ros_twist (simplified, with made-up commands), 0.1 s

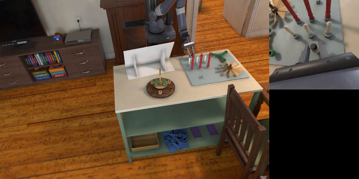R 473 235 64, 69 18 -70, 25 -97 0, 30. Base. Camera 1978 -354 1112, -75 2 -67, 12 99 -11

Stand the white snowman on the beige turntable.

twist: {linear: {x: 0.000, y: 0.000, z: 0.000}, angular: {x: 0.00, y: 0.00, z: 0.00}}
gripper: {position: 0.000}
cmd_vel: {linear: {x: 0.000, y: 0.000}, angular: {z: 0.00}}
